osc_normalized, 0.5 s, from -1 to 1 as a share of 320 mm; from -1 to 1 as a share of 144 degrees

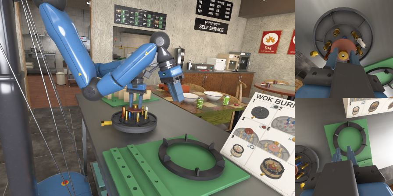R 505 -478 1054, 34 -21 -91, -4 -98 21, 22. L 453 -189 933, 0 0 -100, 76 -65 0, 39. Base. Camera 92 -998 1226, 45 85 -27, 89 -45 7

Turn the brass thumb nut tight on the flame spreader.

[0.000, 0.000, 0.000, 0.000, 0.000, 0.000, 0.53, -0.003, 0.001, 0.000, -0.001, -0.001, 0.427, 0.50, 0.000, 0.000, 0.000]
